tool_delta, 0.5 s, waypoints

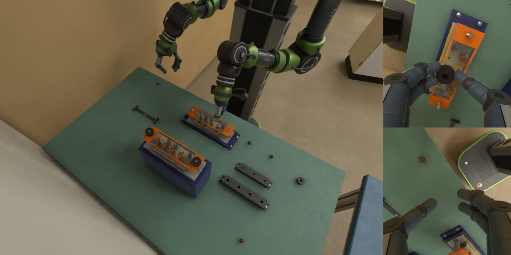R -114 636 716, 0 100 0, 90 0 43, 30, tips 0 -24 146, 12 23 147, -12 23 147. L 101 635 468, 2 100 2, -34 3 -94, 19, tips 0 18 145, 12 -18 146, -12 -19 146. Base. Camera 763, -1 85 53, 100 2 0

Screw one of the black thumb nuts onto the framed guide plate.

R500499500499500500501t500499500i500500500m500501500 L384488487500500528486t500490496i500509497m500509497 B500501500
